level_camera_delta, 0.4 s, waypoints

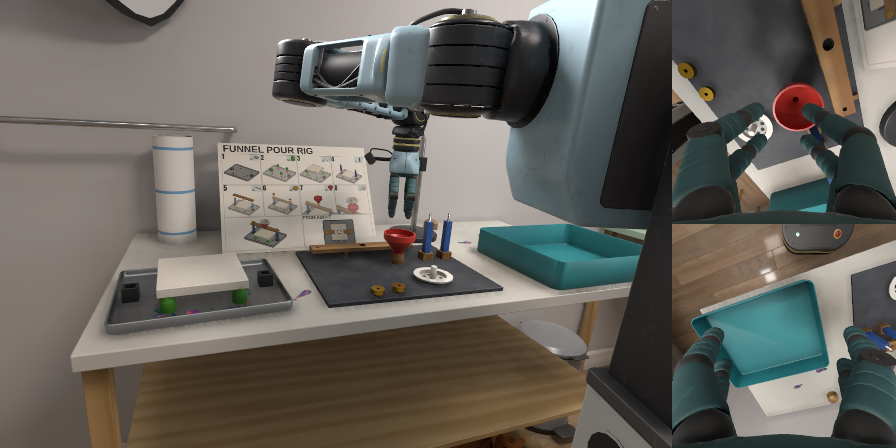R 573 49 847, 0 100 0, -100 0 -3, 112, tips 19 -66 131, 19 66 131, -19 66 131, -19 -66 131. L 159 189 869, 0 100 0, 11 0 99, 36, tips 18 25 132, 19 -27 132, -19 -26 132, -19 26 131. Base. Camera 338, 1 26 97, 100 -6 0

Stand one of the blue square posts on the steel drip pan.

R502500500500500500500 L659495578501450500496t500499500i500503500m500502499r500498500 B500500500
